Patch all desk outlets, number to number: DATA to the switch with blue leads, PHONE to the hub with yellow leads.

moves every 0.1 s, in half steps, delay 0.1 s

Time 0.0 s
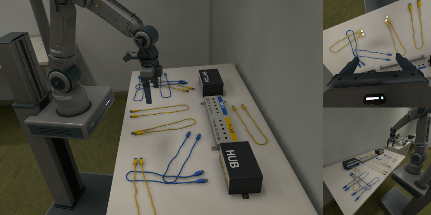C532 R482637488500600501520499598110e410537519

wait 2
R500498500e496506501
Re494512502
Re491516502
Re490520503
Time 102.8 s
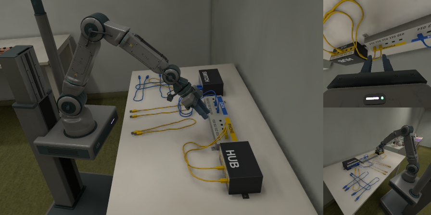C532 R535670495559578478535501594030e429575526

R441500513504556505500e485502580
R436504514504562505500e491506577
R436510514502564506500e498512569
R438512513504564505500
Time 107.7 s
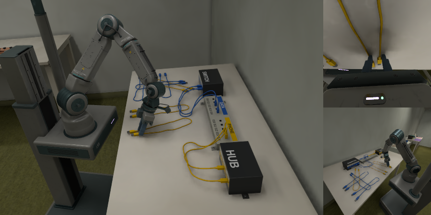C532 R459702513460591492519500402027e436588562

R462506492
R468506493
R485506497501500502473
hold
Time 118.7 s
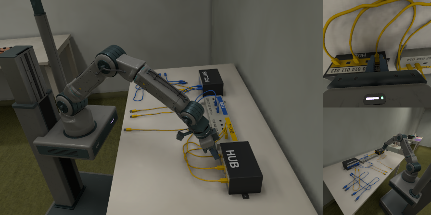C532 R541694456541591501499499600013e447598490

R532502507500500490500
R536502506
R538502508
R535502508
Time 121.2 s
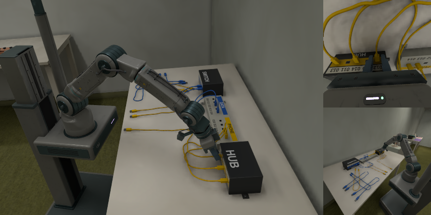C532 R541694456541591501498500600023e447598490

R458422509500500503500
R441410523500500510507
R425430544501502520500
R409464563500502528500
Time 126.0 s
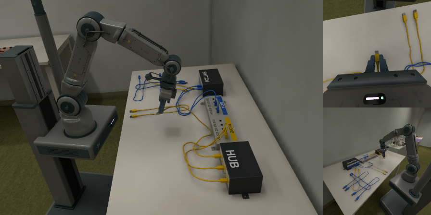C532 R489673513475597501504500600013e427574522

R617476478498496447500
R616478477498496447500
R616480477498498447500
R614480478499498449500
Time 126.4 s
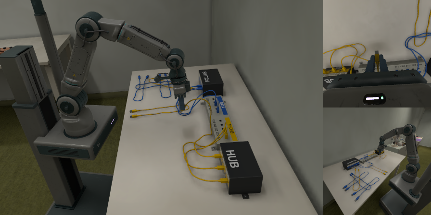C532 R514668508513599500502500600013e426574521

R614480478499498449500
R616484477499496452500
R614494478500496456500
R603526480500498459500
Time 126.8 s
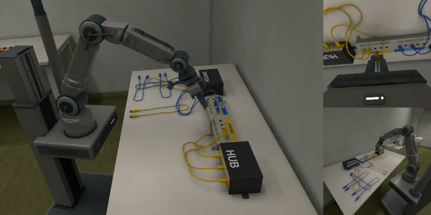C532 R539663504547588500500500600013e430576517

R584558482501498463500
R552580491501498473500
R522586495500500484500
R504572499
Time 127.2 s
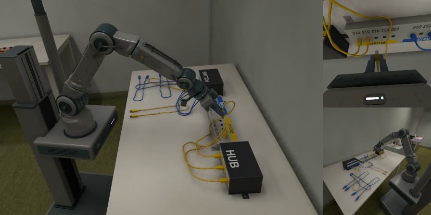C532 R554676500565576500500500600013e440584510

R498552501500500497500
R498528501
hold
hold
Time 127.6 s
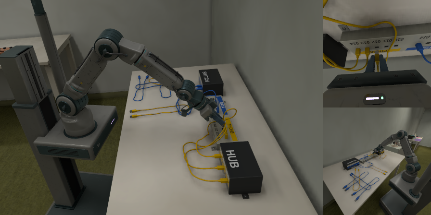C532 R554685500567574500500500600013e444588506

hold
hold
R500508500
R501516502
R501520502
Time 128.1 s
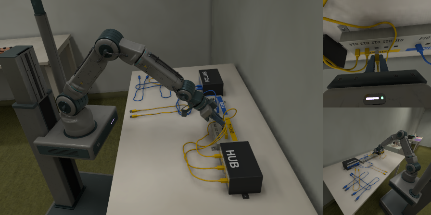C532 R554686500567574500500500600013e444588506

R500520503
R500524500
R500526500
R501524502500500503500
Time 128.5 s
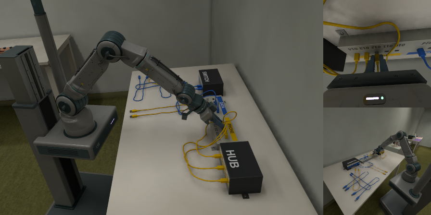C532 R554690501568574500500500600013e446590505

hold
hold
R500524500502500506500
R500532500502500509500
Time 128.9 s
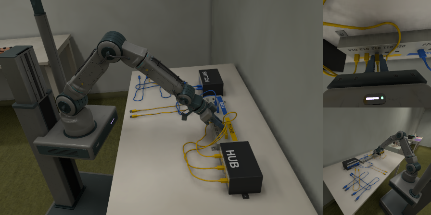C532 R554690501568574499500501600013e447591505

R500538500500500510500
R500542500500500510500
R500540500500498510500
R498544501
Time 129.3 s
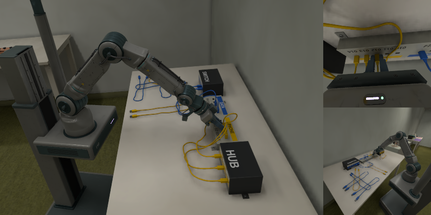C532 R554692501567575499500501600013e448592506

R498544501502500512500
R497540500502500512500
R498524501502500506500
R498506501501500502500
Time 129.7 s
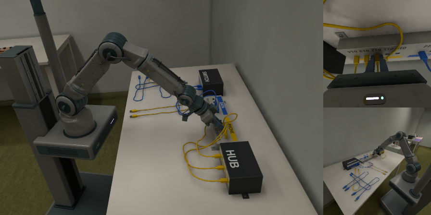C532 R554692501566575500500501600013e448592505

R498502501
hold
hold
R498502501500500500510
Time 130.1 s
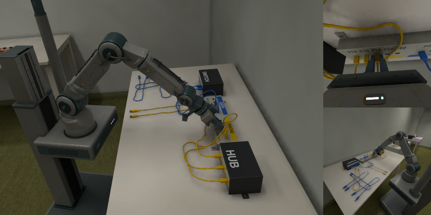C532 R554692501566575500500500600013e447592505

hold
hold
hold
R487484497
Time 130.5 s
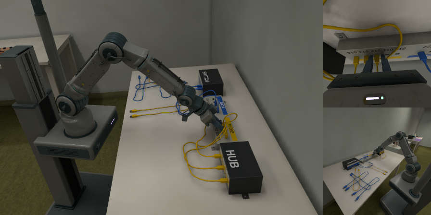C532 R554692501566575500500500600023e447591505

R466460497
R449430501501508502500
R440410506500522503500
R443416516500532503507
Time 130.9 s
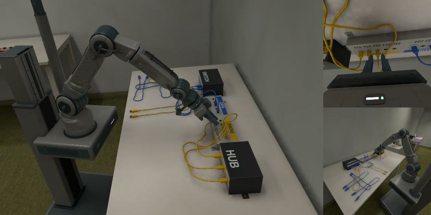C532 R546682500566575497504500600023e440585507

R453442521501536504500
R460466518501536504500e469480604
R461474519501536504500e472490591
R456482519503538503500e473496590
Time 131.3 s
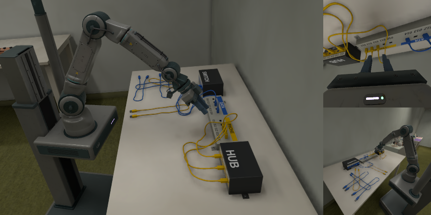C532 R536670505561577482529500596030e430576530

R451494525503542503500e476502593
R448502528501546504500e478508589
R443504532501552504500e477516592
R436508535502560506500
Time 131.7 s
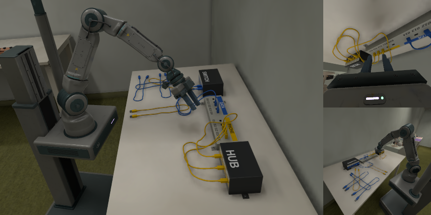C532 R525669510550579465557499582030e424575549

R431510539504564505500
R433510538504564505500
R433510535505564503500
R434512534505566503500
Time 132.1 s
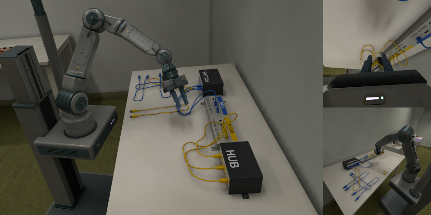C532 R511671518527582450588500548030e420581567

R434512534505566503500
R436512535507564502500
R436512535507564499500
R436512535507564499500
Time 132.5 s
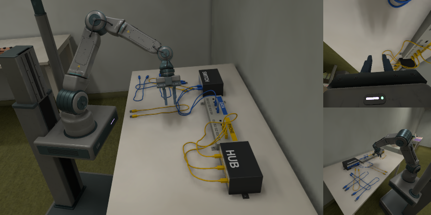C532 R496673526501585447600499501030e418586578

R436512535506564501500
R434510534507564499500
R433512535507564499500
R430512535506564498500
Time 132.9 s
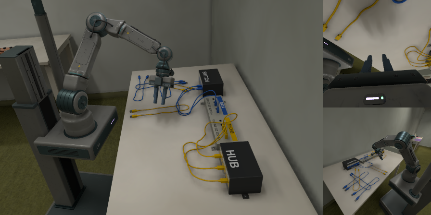C532 R482676533478587456589499454030e418590583

R428514539505564496500
R425514538506564495500
R424522540506562495500
R424532540505562496500e471508524
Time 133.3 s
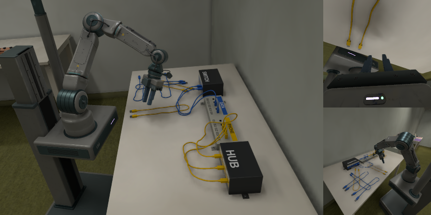C532 R466679541464590474558499418030e413590586

R430544537502558496500e478520533
R440556531502552496500e486522530
R457554523502536496500
R473544515502516499500
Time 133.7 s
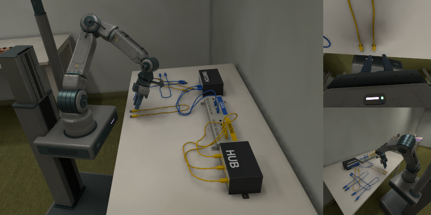C532 R452689549460591491520500402030e408593591

R485524507
R496510501500500500500
hold
hold
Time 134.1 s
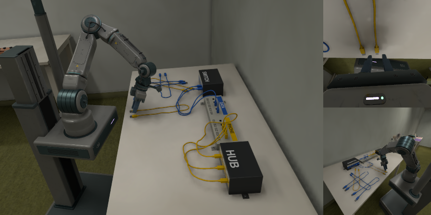C532 R449694550460592493516500401030e408595593

hold
R503520500500502500500
R503538500501504502500
R503540500
R502528499500500500500
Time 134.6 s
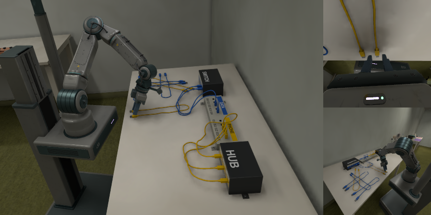C532 R450698550460591494515500401030e411597594

R500518500
R500510500
R502506499
R502502499500500500470
